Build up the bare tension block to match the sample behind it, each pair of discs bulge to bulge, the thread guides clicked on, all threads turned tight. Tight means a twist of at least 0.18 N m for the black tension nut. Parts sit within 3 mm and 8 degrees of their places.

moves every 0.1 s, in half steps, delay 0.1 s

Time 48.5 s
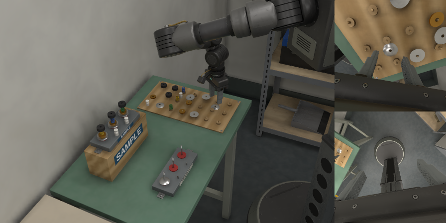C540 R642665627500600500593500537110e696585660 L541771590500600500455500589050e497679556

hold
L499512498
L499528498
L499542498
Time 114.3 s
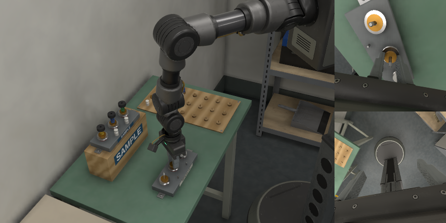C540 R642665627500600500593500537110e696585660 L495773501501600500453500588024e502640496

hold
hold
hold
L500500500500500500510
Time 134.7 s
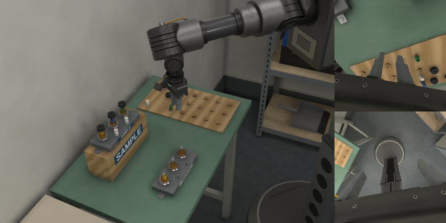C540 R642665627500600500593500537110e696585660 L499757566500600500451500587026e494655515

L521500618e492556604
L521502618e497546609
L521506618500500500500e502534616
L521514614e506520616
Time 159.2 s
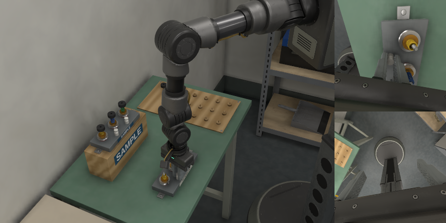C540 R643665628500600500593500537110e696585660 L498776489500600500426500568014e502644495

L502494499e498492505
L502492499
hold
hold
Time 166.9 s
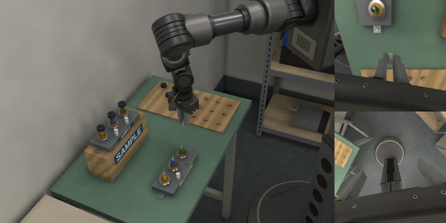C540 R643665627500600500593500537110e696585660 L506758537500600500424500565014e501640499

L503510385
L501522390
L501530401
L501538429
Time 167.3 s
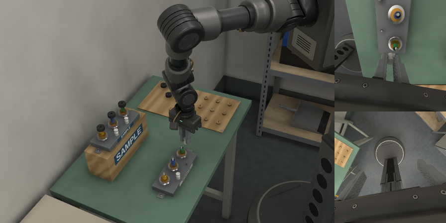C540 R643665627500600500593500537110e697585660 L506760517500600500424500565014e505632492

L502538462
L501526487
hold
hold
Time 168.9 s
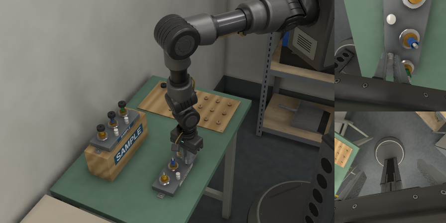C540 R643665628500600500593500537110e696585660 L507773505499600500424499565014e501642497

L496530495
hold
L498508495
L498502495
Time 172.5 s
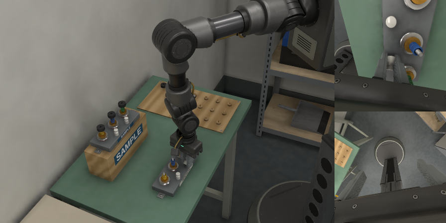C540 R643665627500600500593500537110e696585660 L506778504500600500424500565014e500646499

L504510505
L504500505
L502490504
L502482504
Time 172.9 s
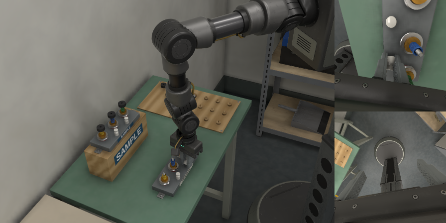C540 R643665627500600500593500537110e696585660 L506778504500600500424500565014e500645499

L503482501
hold
hold
hold
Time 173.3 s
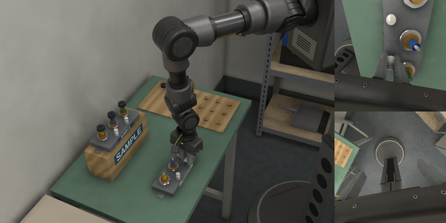C540 R643665627500600500593500537110e697585660 L507775505500600500424500565014e501643498

hold
hold
L503492501
L503484501
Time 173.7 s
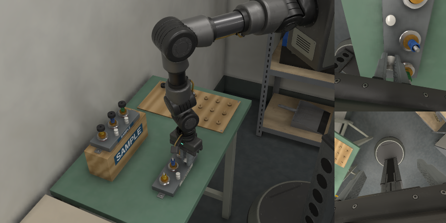C540 R642665627500600500593500537110e697585660 L507775504500600500424500565014e501643498

L501482502505496496500
L499486503511492491500
L499492503517490488500
L502496504520488486500
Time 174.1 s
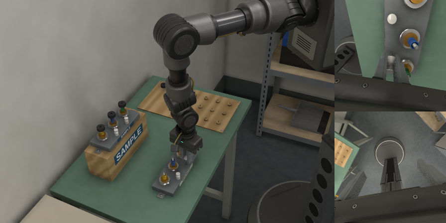C540 R643665627500600500593500537110e697585660 L507772505503600503422500563014e502640496

L503498503523486483500
L502498505525486482500
L502496505528484481500e491522513
L501498506531482482500
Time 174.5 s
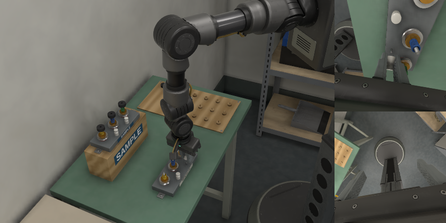C540 R642665627500600500593500537110e697585660 L507772505511598516417500556014e502640496

L502498505533480481500
L499502507534480482500
Re500502500 L500500504535482484500e491602533
L501500506534484487500
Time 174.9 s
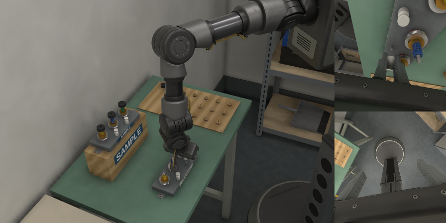C540 R642665627500600500593500537110e696585660 L507772506521589541410500544014e499650501

L506500504535482486500
L511500506535480486500e537614470
L511500506530484489500e544578452
L503502503523488492500e544542443
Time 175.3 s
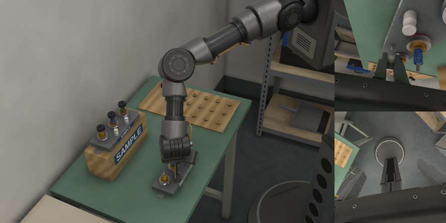C540 R642665628500600500593500537110e696585660 L507772508523576561406501535014e502671501

L501500502519490494500
L499502503516490497500
L499502503516490497500
L497502499e534514458
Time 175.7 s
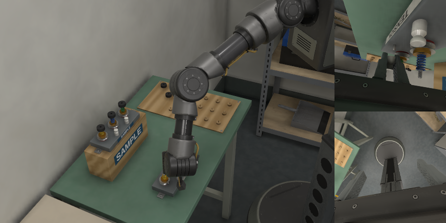C540 R643665627500600500593500537110e696585660 L508772508522565573404501528014e511679491

L497506497504496500500e522506475
L498510501e510504489
L501510502e507506492
hold
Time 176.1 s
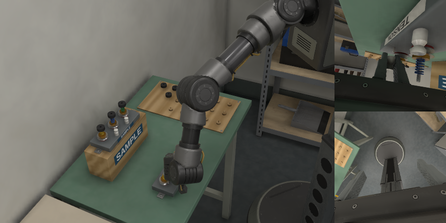C540 R643665627500600500593500537110e696585660 L508773508520561576403500525014e516681485

L500502500
hold
hold
hold
L499502503
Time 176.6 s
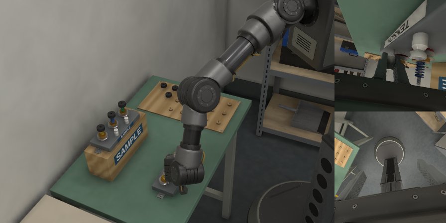C540 R643665627500600500593500537110e696585660 L508774508519562576403500525014e517681485

L497504503
L497504503
Le504498494
L500502500
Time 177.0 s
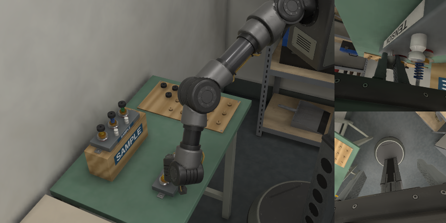C540 R643665627500600500593500537110e696585660 L507775508519562576403500525014e517682485

hold
hold
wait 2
L501502497
Le503498492
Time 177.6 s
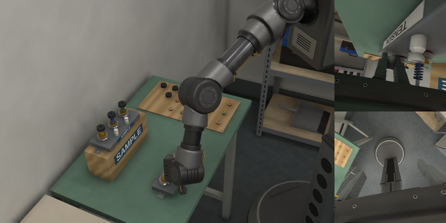C540 R642665627500600500593500537110e696585660 L507775508519562576403500525014e517682484

L502504499
L500504500
L500506500
hold
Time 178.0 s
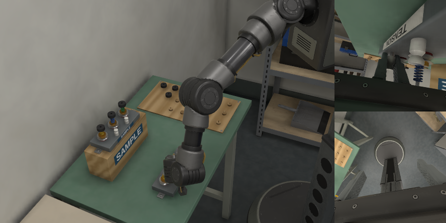C540 R643665627500600500593500537110e696585660 L507776508519562576403500525014e518682483

Le502496495
hold
hold
hold
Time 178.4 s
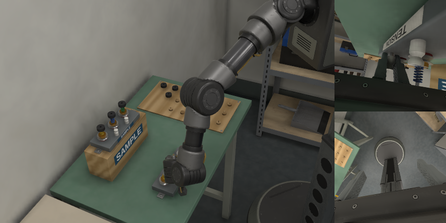C540 R643665627500600500593500537110e696585660 L507776508519561577403500525014e519681482

L500502500500500500510
L500500500500500500506
hold
hold
hold
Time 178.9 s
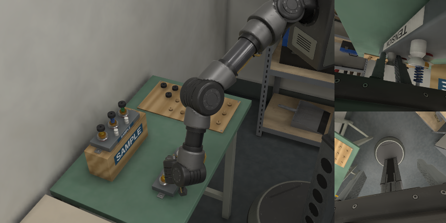C540 R643665627500600500593500537110e696585660 L507776508519561577403500525020e519681482

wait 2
L500494500500500500504
L501488502498500501500
L500486500492500501500
L499488498484502503500
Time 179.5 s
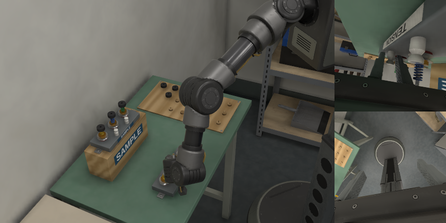C540 R642665627500600500593500537110e696585660 L507775508519562576403500525024e517680483

L499492498476502506500
L498496496471502509500
L500500496467504509500
L499500494465504509500
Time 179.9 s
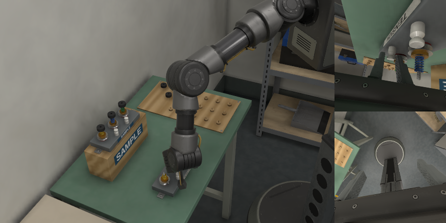C540 R643665627500600500593500537110e696585660 L507773508518571569403500525024e507668490

L499500494463504510500
L499500494461504511500
L499500494461504511500
L499502494461504511500
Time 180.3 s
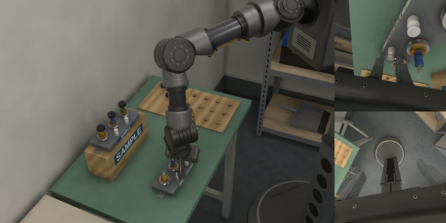C540 R642665627500600500593500537110e696585660 L507773506513588546404500528024e499656502

L499502494463504510500
L500502496464504512500
L500502496466504511500
L498500496469504510500
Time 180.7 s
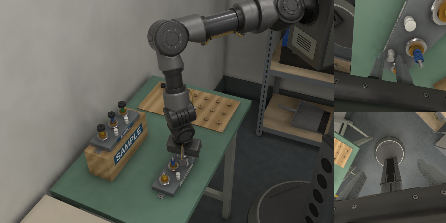C540 R642665627500600500593500537110e696585660 L507774505507597522405500530024e495647510

L498500496473504508500
L498500496479502507500
L499506498486502504500
L499510498
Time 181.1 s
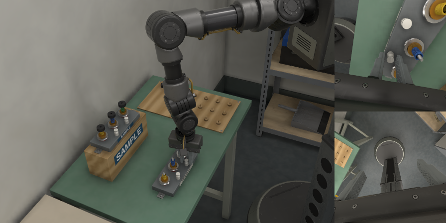C540 R643665627500600500593500537110e696585660 L506774504501600503406500533024e494644514

L500508500
hold
hold
hold
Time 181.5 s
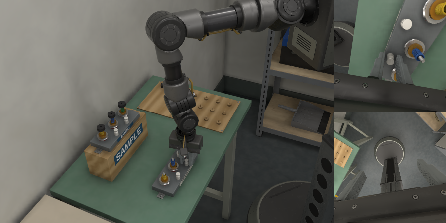C540 R642665627500600500593500537110e696585660 L506775504500600500406500533024e494644513

L500500500500498500483
hold
hold
hold
hold
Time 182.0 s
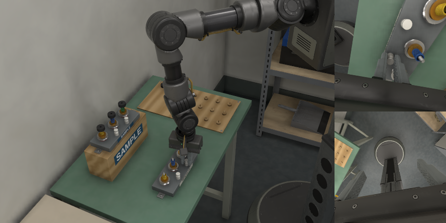C540 R643665627500600500593500537110e696585660 L506775504500600500405500532014e494644513

L502504499
L502508499
L502514499
L502518499
hold
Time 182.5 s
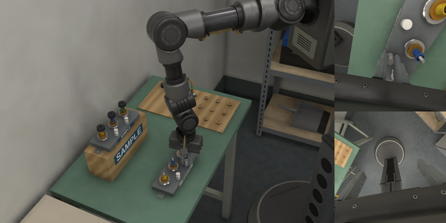C540 R643665627500600500593500537110e696585660 L506776504500600500405500533014e495645513

L502514499
L502508499
L502504499
L502498499
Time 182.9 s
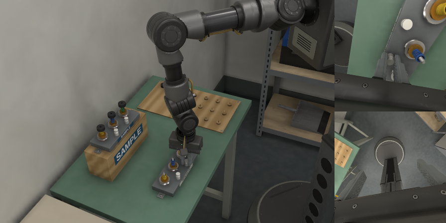C540 R643665627500600500593500537110e696585660 L506776504500600500405500533014e495645512

L502494499
L502492499
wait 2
L502492499500502500510
L502492499500502500508
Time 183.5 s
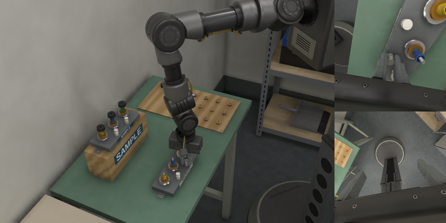C540 R642665627500600500593500537110e696585660 L506776504500600500405500532014e495645513

L502492499500500500500
hold
L501490502
L500472500e494480529
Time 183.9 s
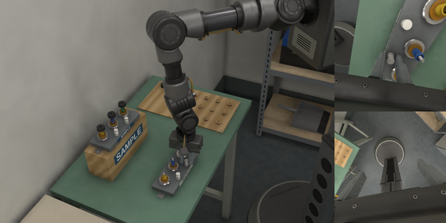C540 R643665627500600500593500537110e696585660 L507775504500600500406500533022e494644513

L498442505e491452548
L499416513e492432565
L495416542500496500500e497426567
L492446578500488500500e500440564
